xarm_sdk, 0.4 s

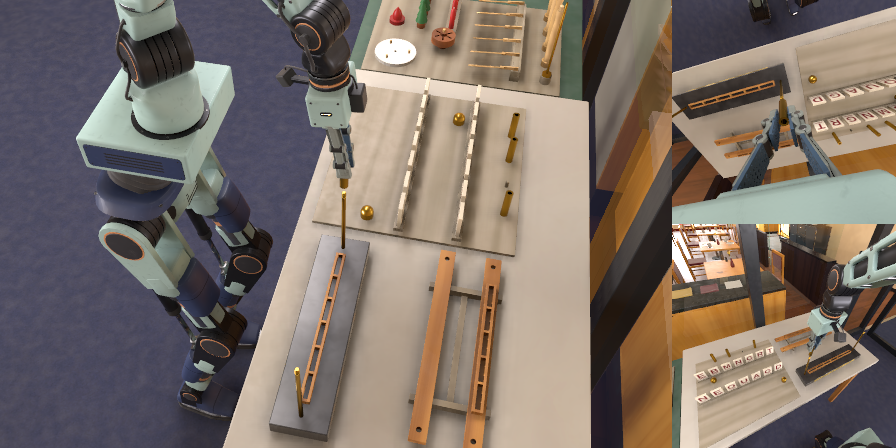R 396 -101 269, 13 1 -99, -1 100 1, 15. Base. Camera 565 -934 1145, -14 62 -77, 98 22 0
arm.set_servo_cartesian([395.7, -101.1, 269.3, 179.5, 7.7, -179.2])
arm.set_gripper_position(93)
base.move(0.0, 0.0, 0.0)

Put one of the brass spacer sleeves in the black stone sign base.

arm.set_servo_cartesian([395.5, -101.3, 255.0, 180.0, 7.8, -179.2])
arm.set_gripper_position(0)
base.move(-0.1, -0.1, 0.0)
